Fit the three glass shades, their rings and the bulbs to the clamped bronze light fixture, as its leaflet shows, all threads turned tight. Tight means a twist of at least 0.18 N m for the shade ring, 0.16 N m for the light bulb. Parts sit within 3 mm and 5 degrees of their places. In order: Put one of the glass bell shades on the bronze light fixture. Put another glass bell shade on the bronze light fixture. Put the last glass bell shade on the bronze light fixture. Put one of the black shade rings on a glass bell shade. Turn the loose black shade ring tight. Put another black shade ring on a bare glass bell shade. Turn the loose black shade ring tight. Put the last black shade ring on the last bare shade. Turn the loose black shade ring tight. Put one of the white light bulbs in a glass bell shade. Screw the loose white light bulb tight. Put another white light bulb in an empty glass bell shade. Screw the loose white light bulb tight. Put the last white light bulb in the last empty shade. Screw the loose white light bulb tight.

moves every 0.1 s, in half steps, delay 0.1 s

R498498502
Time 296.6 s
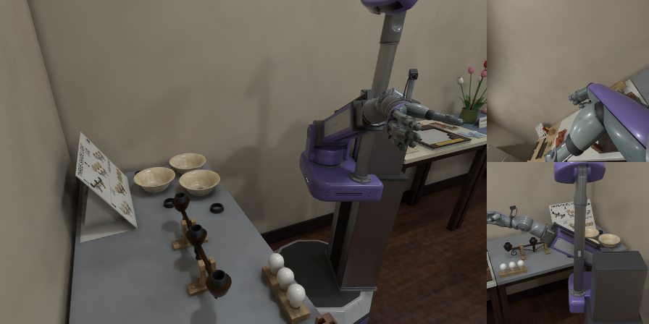C527 R594548387539497408408503461093t515490622i521603619m504605623r487605619l472601598e599564466

R499494504
R499484504e500486498
R499470504e500472500
R498456502e501458496
R498446502e501450496
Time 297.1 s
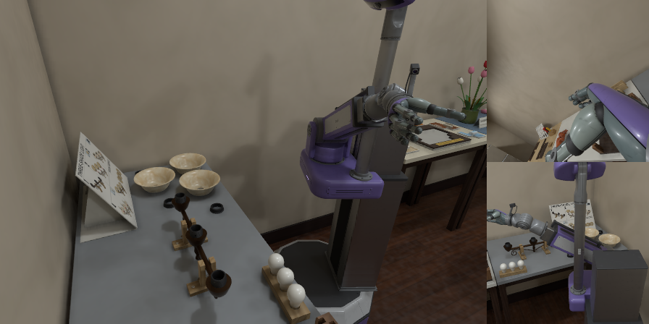C527 R594544387539497408408503461093t515490622i521603619m504605623r487605619l472601598e599561466

R498442502e501446496
R499450504e501452496
R499454504e500456498
R498452502e498454498
R498456502e501458496
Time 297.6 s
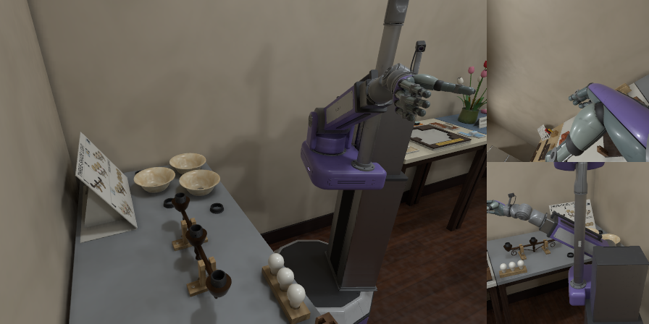C527 R594531387539497408408503461093t515490622i521603619m504605623r487605619l472601598e599549466

R498456502e501458496
R499450504e500454498
R499452504e500454498
R497456504e500458498
R498456502e498458498
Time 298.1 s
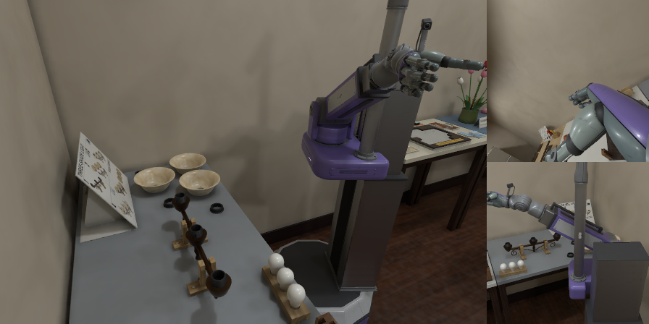C527 R594519387539497408408503461093t515490622i521603619m504605623r487605619l472601598e599537466

R498462502e501464496
R499476504e500476500
R499488504
hold
hold
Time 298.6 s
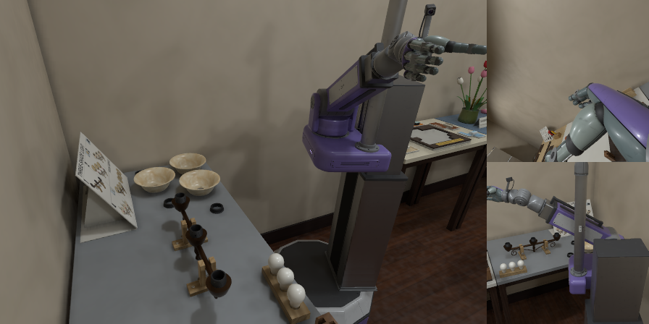C527 R594513387539497408408503461093t515490622i521603619m504605623r487605619l472601598e599530466

hold
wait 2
B501506500
B503518500
B505527500
B505524500
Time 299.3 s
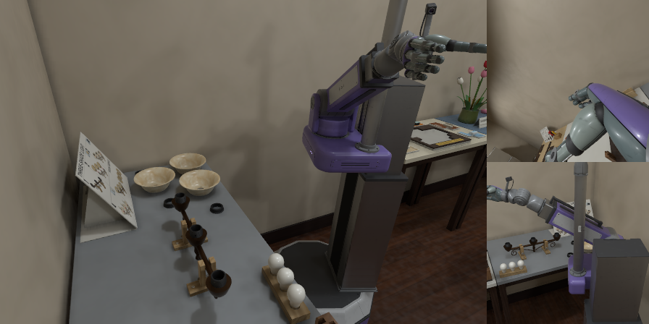C527 R594513385539496408408503461093t515490622i521603619m504605623r487605619l472601598e599530463

hold
hold
hold
hold
hold
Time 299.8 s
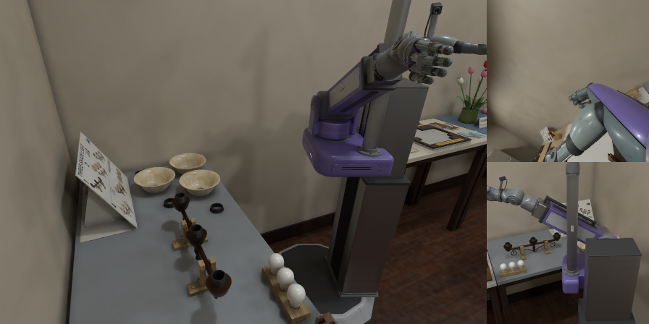C527 R593513379539496408408503461093t515490622i521603619m504605623r487605619l472601598e598530457

hold
hold
R495500503
R475510501505504505500t500504500i500497501m500496500r500496500l500498501
R451522500512508511500t500507500i500494502m500493500r500493500l500495503
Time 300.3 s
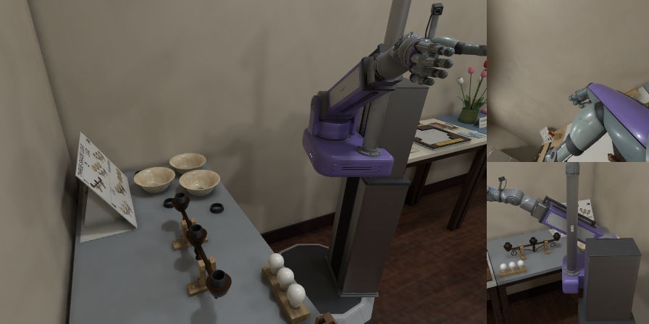C527 R593513377539497408408503461093t515490622i521603619m504605623r487605619l472601598e598530457

R426534502519510516500t500510500i500491503m500490500r500490500l500493504
R411542505523512519500t500511500i500490503m500489500r500490500l500494503
R400548509526512522500t500511500i500489502m500489500r500489500l501493503
R395550514528512522500t500511500i500489501m500489500r500489500l501492503
R396550518531510520500t500510500i500489501m500489500r500489500l500491503
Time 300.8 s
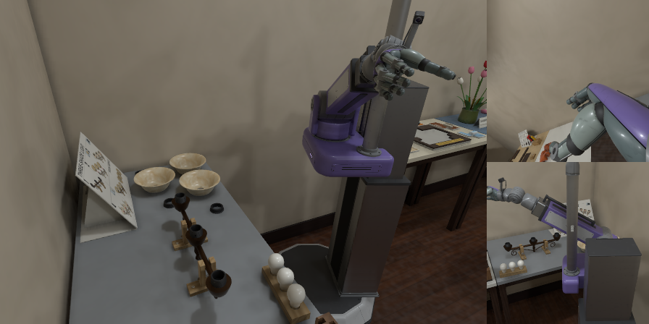C527 R575523378531516406405496468073t515504622i521591622m504591623r488592620l472593603e587532456

R398550522529510520500t500507500i500490500m500489500r500489500l500490503
R399550527529508520500t500506500i500495500m500495500r500491500l500491502
R400550533529506518500t500505500i500497500m500495500r500496500l500493502
R401546537529506518500t500506500i500496500m500496500r500497500l500497501
R402546542529504518500t500499500m500497500l500498500
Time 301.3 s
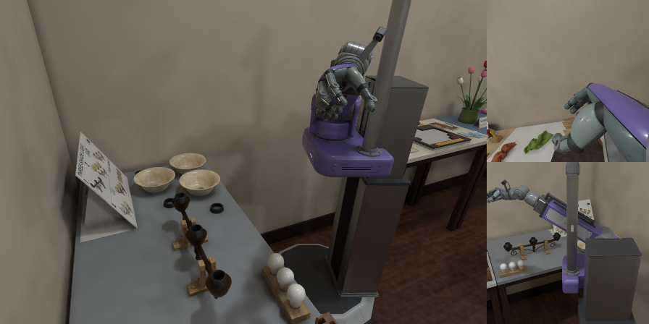C527 R549537383519544412405487472048t515515622i521579623m504579623r488577620l472579607e570534458

R405546544527502516500t501512497i500488499m500493499
R407546549528502514500t500498500i500499500m500499500l500499500
R408546553526500513500t500501500
R407544557526498513500
R410544562526498513500
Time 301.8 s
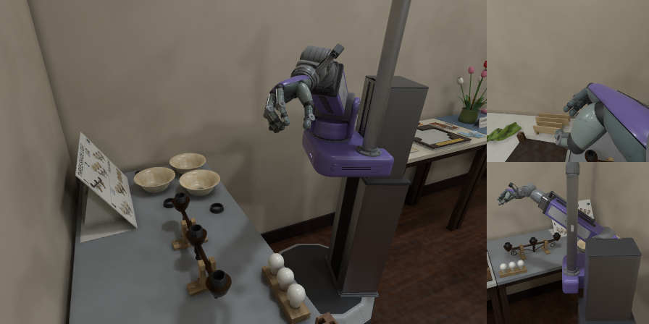C527 R524550395511565425407481469038t515520622i521573623m504574623r488576620l472577607e553537464

R411542566526498513500
R413544568524496513500
R417540569522496511500
R420540574520494510500
R421540578518494510500
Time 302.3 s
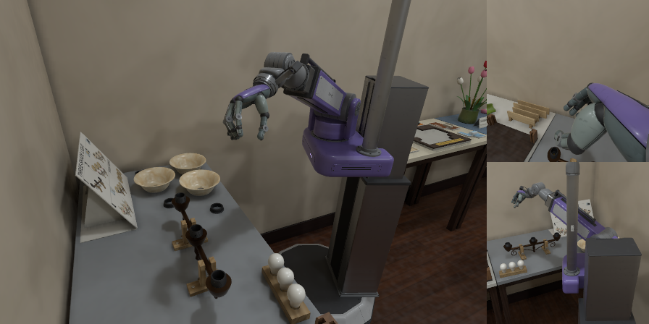C527 R502562411506580441410478462040t515519622i521575623m504575623r488576620l472577607e536540473

R425540581519494508500
R426538583519494508500
R428538585516494509500
R431540588515494509500
R433538589515494509500
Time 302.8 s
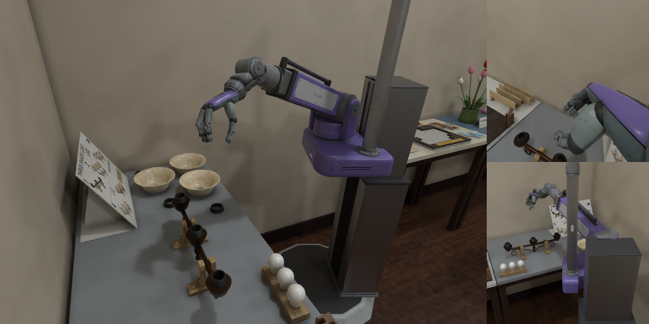C527 R483573432503589454415478453040t515519622i521575623m504575623r488576620l472577607e521545486

R437538591513494507500
R440540594511494506500
R442540598511494508500
R446538597511494508500
R447538600509494508500
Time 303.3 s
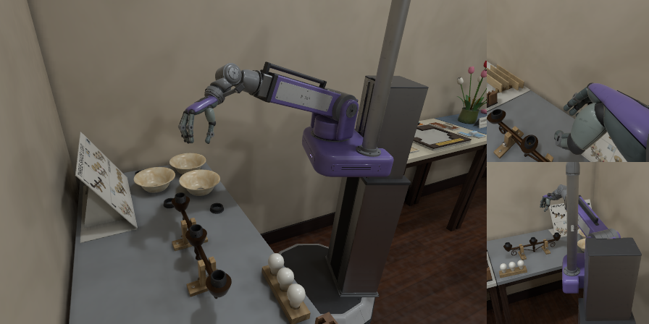C527 R467584455500593463419478446040t515519622i521575623m504575623r488576620l472577607e509552502

R452540598507494507500
R455542603507494507500
R459542604505496507500
R463542605504498509500
R464544607502498509500
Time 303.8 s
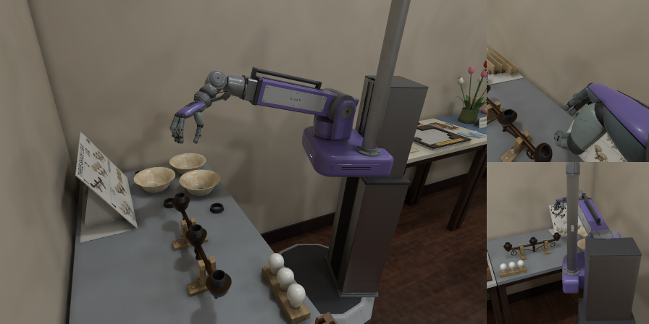C527 R454594480496594468424476440040t515519622i521575623m504575623r488576620l472577607e499560522

R469544606502498509500
R472546609502500511500
R476546607500500510500
R481548606500502510500
R484548609500502510500
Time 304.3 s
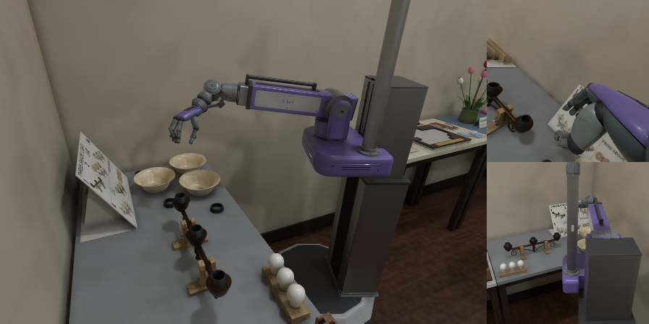C527 R446606507488594468427470439040t515519622i521575623m504575623r488576620l472577607e495570543

R489550608500504512500
R493552609498504512500
R497554607498506512500
R501554608498508512500
R505554607500510512500
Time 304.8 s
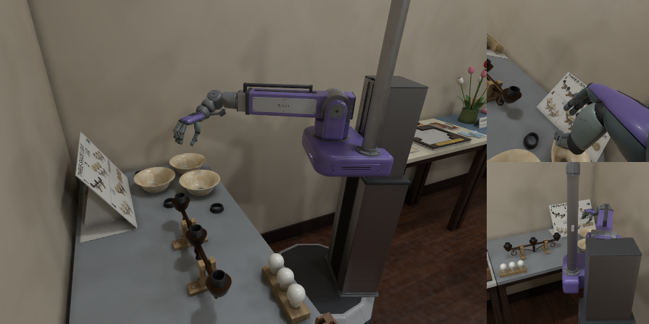C527 R442619534478591466428461442040t515519622i521575623m504575623r488576620l472577607e496584565

R510556604500510512500
R514556603498512512500
R518558604498514512500
R524560603498514512500
R527562597499516514500
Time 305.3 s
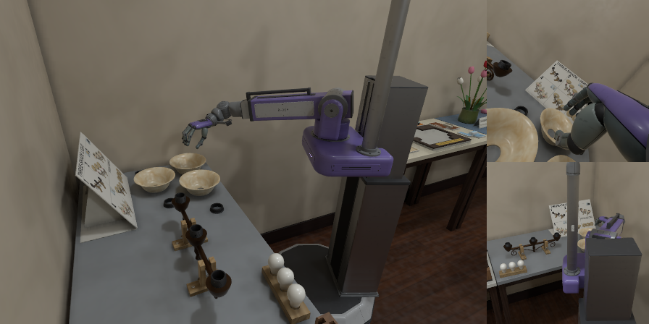C527 R444633560464587467428452450040t515519622i521575623m504575623r488576620l472577607e503599584

R532562594499518514500
R537562591500520512500
R536558583498518510500
R535552570500516508500
R528542553501514506500
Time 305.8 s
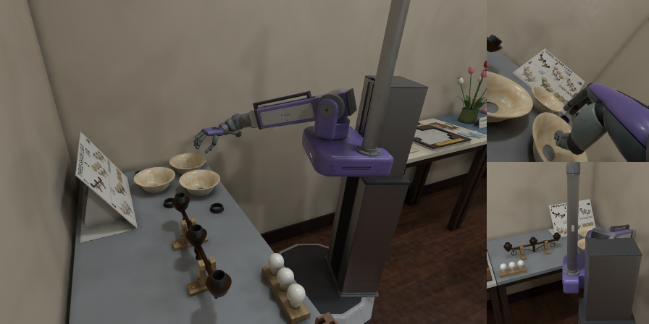C527 R452649584450581471428442462040t515519622i521575623m504575623r488576620l472577607e515616599

R523532537501512504500
R514518523
hold
hold
hold
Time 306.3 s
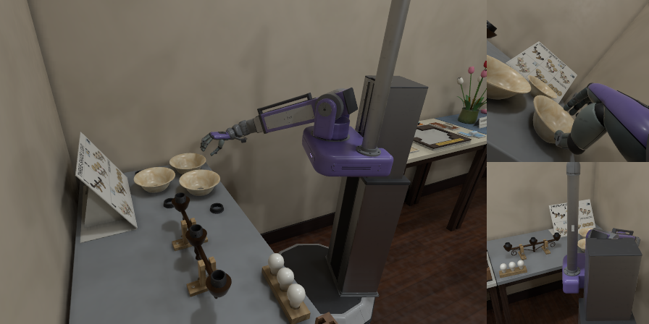C527 R457656593444579475427439468040t515519622i521575623m504575623r488576620l472577607e521623603

R500500500
R498502500t500502500i500498500m500498500r500497500l500492501
R490518498t500505500i500494500m500495500r500494500l500489501
R480536498m500495500r500494500l500491500
R474548497t500505500i500494500m500495500r500494500l500497500
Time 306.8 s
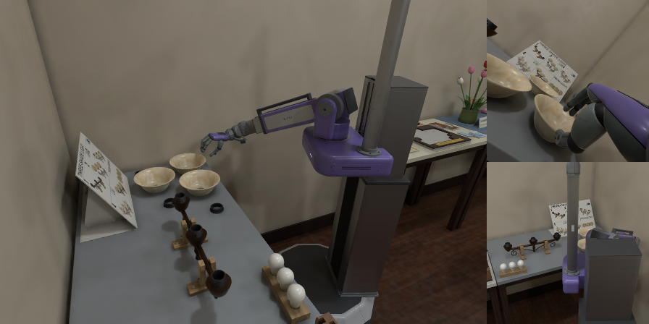C527 R455658593445580476427439468034t515522622i521571623m504572623r488572620l472569608e520624603

R472550496t500504500i500494500m500495500r500494500l500499500
R475544495t500504500i500494500m500495500r500494500l500497500
R479538494t500504500i500494499m500495500r500494500l500494500
R483530493t500505500i500494499m500495500r500494500l500493500
R489520494t500505500m500495500r500494500l500494500
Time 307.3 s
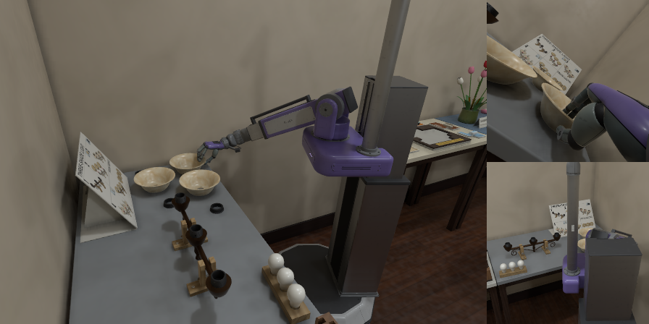C527 R449670591445580476427439468020t515528622i521562623m504564623r488563620l472563608e514634603

R495510497t500505500i500498500m500495500r500494500l501493499
Rt500505500i500498500m500495500r500494500l501498500
Rt500505500i500496499m500495500r500494500
Rt499505500i500495499m500495500
Rt499505500i500496499m500495500r500498499
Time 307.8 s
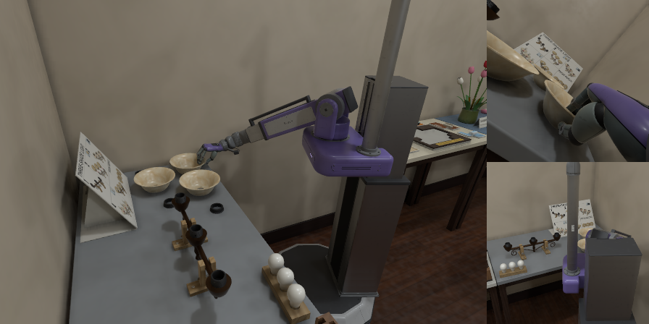C527 R448671591445580476427439467006t516535622i521557622m504556623r487555620l473560608e512636603

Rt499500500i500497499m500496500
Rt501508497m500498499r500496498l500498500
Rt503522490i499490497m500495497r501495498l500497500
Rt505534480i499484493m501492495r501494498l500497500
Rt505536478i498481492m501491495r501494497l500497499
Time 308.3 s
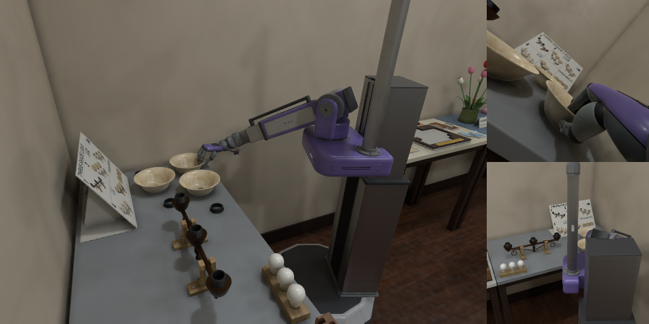C527 R448672591445580476427440467000t516539622i521554621m504552622r487554620l473558608e512636603

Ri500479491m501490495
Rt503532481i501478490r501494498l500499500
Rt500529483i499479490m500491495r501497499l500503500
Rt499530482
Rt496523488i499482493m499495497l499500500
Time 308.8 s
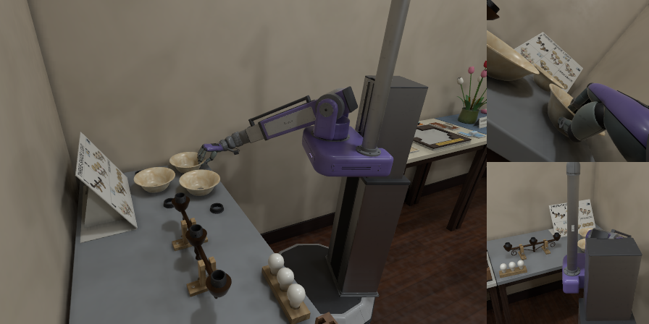C527 R448672591445580476427440467000t520542620i521555621m506550622r488551619l473558608e512636603

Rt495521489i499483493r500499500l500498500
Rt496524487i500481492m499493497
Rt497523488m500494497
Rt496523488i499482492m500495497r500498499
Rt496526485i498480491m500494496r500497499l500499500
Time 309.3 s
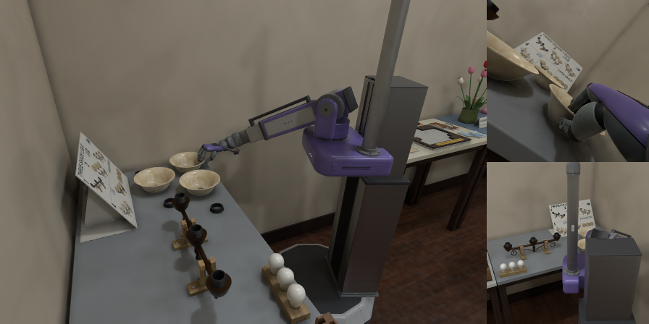C527 R448672591445580476427440468000t519542621i522555621m504550622r488551619l473557607e512636603

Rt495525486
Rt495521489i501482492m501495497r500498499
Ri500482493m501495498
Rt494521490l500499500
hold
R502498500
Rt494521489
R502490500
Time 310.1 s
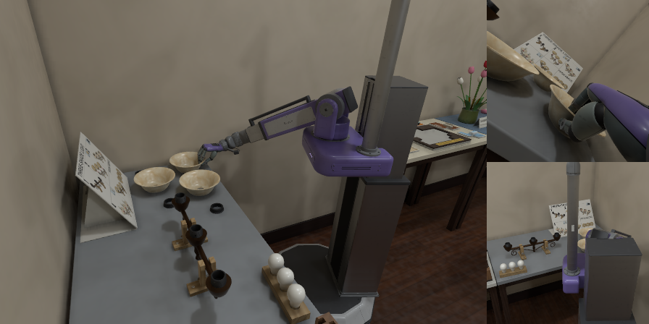C527 R448672591445580476427440468000t518541621i519554621m504550622r487551619l473555607e512636603

R500474500
R498454491t493523488i501481492m501495497l500499500
R494438480500496500500t493523487
R488428459500492502500t494527485i500479491m501494497
R480424435500488502500t495530482i499478490m501493496r501498499l500499500
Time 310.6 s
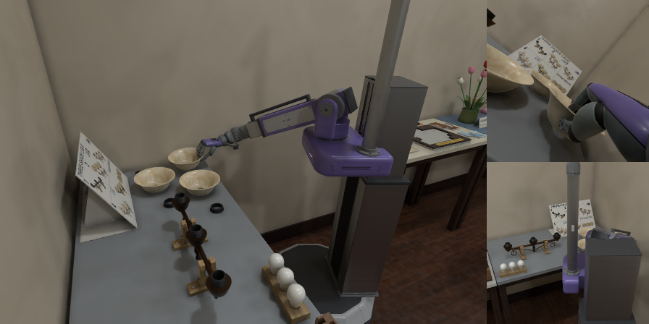C527 R447662588446580475427440466000t518541621i520554621m504550622r487551619l473555607e512629601

R478428416500486502500t495532481i498477489
R478438406500486502500i498478490m500493496l500498500
R480446398499486504500
R482452396499486504500
R485456393500484502500
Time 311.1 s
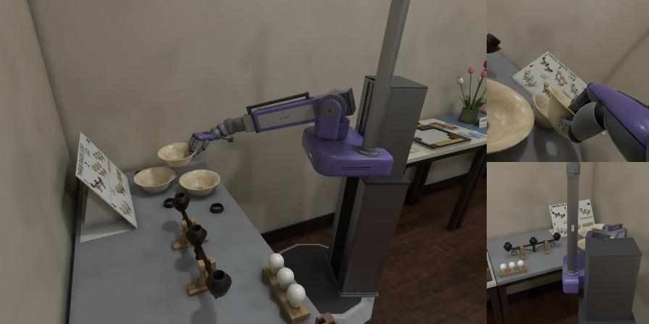C527 R441647566449580469432440458000t518541621i521554621m505550622r488551619l473554607e506616588

R489460390500484502500
R493464391499484504500t494531481i498477489
R497466391499484504500
R500466390499484504500
R502468388498484502500
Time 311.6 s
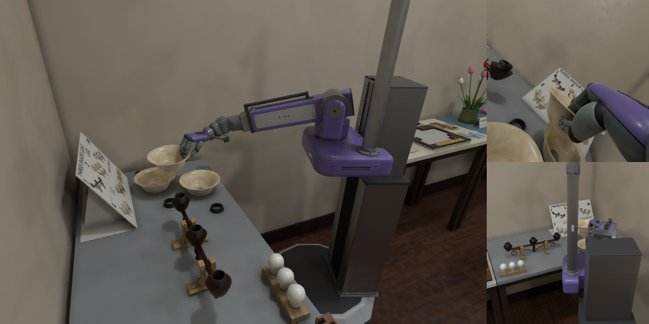C527 R439638538453580463438440449000t518541621i521554621m504550621r488551619l473554607e501608570

R506470387498484502500
R510472390498484502500t493531481r500499500l501498499
R514472389499484504500
R516472389499484504500
R520474388497484504500r500497499l500502500
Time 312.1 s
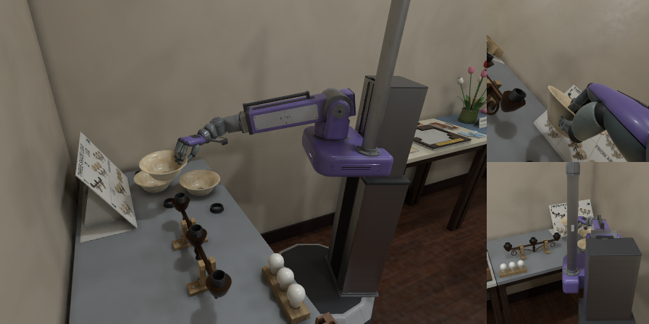C527 R441631509458580458446440441000t518541621i521554621m504550622r488551619l474554607e499602551

R522476390498484502500
R524476391498484502500m500494497l500503501
R528476389498484502500
R532478392497484504500
R534478393497484504500t493531481m501493496r501495498l499499500
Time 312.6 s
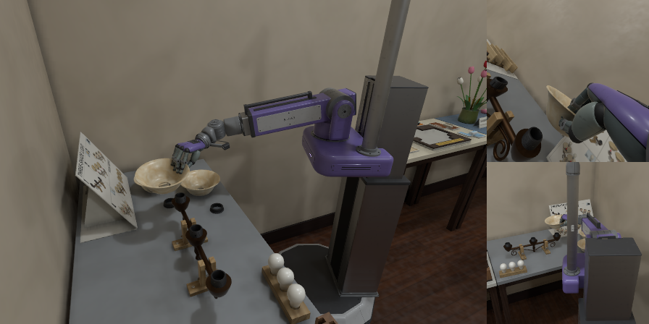C527 R447626481463580452455440434000t517541621i522554621m504551622r487552620l474558608e499598531

R538478393497484504500
R539480396498484502500l500497500
R543482398498486502500
R545484397498486502500
R549484398498486502500
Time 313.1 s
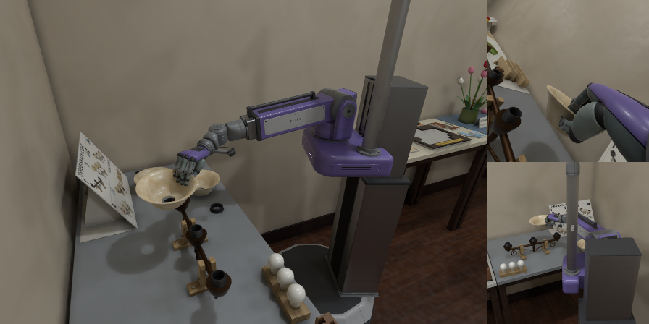C527 R456622453469579448464439429000t517541621i522554621m504550622r488552620l473557607e501595512

R553486398498484502500
R555488401496484501500
R558490402496486501500
R560494404498486502500
R564498405498486502500
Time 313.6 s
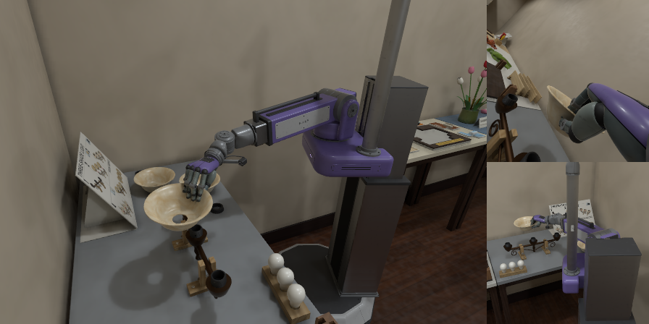C527 R470619427475579444473438426000t517541621i522554621m504550622r488551620l473556607e507593493

R566504407498484502500
R569510412496484501500m500494497l501499500
R565520419496486501500
R558530434498488502500
R544534452498490502500
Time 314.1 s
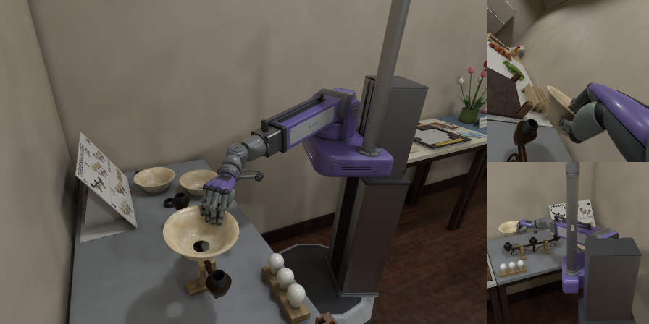C527 R486622404482578440483438424000t517541621i522554621m504550622r488552620l474557607e514596475

R526532475
R512528490498496500500
R504528499
R502522500
R499512504
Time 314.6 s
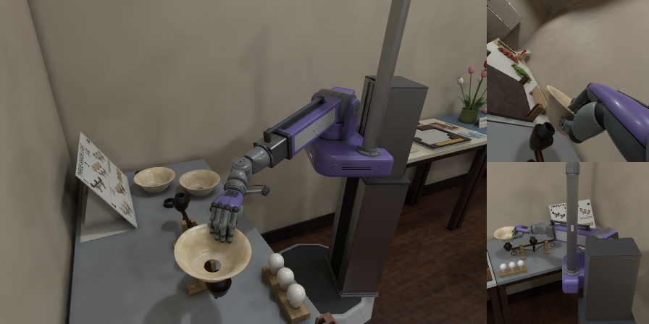C527 R491631399484578439487437423000t517541621i522554621m503550622r488552620l474557607e517603469

hold
hold
hold
hold
hold
hold
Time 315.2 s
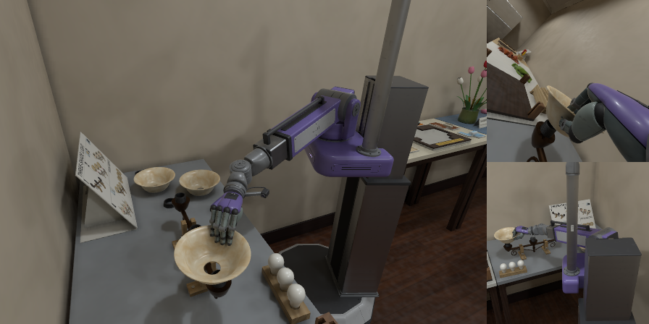C527 R491632399484578439486437423000t517541621i522554621m503550622r488552620l474557607e517605469

R501496504
hold
Rt494530482i497476488l502498500
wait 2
R502496502498500500500
R506500501495498497500
R508502502493496493500
R510504500494496491500
